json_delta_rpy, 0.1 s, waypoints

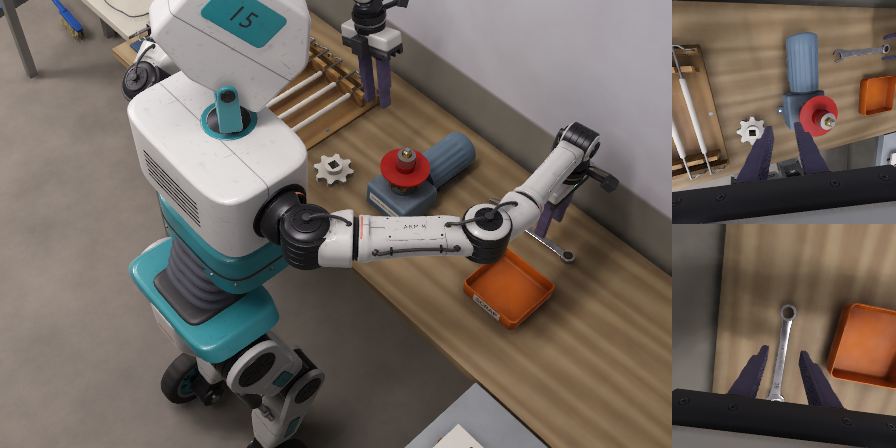R 590 -408 69, 1 0 -100, -100 -7 0, 50. L 444 -6 231, -4 -27 -96, 7 -96 27, 34. Base. Camera -497 -899 1495, 41 44 -80, 75 -66 2

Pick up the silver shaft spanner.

{"right": {"position": {"x": 3.3, "y": 3.8, "z": -40.0}, "rotation": {"roll": 0.3, "pitch": 0.4, "yaw": 0.4}}, "left": {"position": {"x": -0.6, "y": -0.1, "z": -0.2}, "rotation": {"roll": 0.5, "pitch": 0.1, "yaw": 0.1}}}
